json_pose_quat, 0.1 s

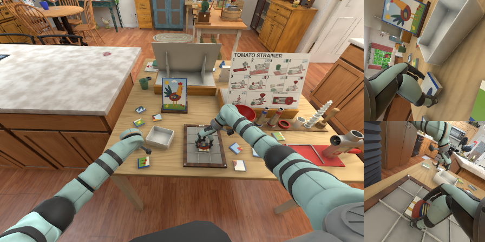R 482 -228 26, -32 9 -94, 26 97 1, 35, tips 12 6 105, 12 68 105, 5 38 52. L 577 101 23, 11 34 -93, -95 30 0, 31, tips 13 -10 105, 13 -69 106, 5 -37 55. Base. Camera 105 -20 645, 67 -17 -72, -23 -97 1
{"right": {"position": [0.482, -0.228, 0.026], "rotation": [0.167, -0.126, -0.977, -0.026], "gripper": 0.035, "thumb": [0.012, 0.006, 0.105], "index": [0.012, 0.068, 0.105], "middle": [0.005, 0.038, 0.052]}, "left": {"position": [0.577, 0.101, 0.023], "rotation": [0.149, -0.581, 0.793, 0.107], "gripper": 0.031, "thumb": [0.013, -0.010, 0.105], "index": [0.013, -0.069, 0.106], "middle": [0.005, -0.037, 0.055]}, "base": [0.000, 0.000, 0.000]}

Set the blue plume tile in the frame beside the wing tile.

{"right": {"gripper": 0.037, "thumb": [0.012, 0.004, 0.105], "index": [0.012, 0.070, 0.105]}, "left": {"position": [0.573, 0.101, 0.055], "rotation": [0.143, -0.559, 0.810, 0.104], "gripper": 0.016, "thumb": [0.014, -0.021, 0.103], "index": [0.014, -0.058, 0.105], "middle": [0.005, -0.038, 0.053]}}
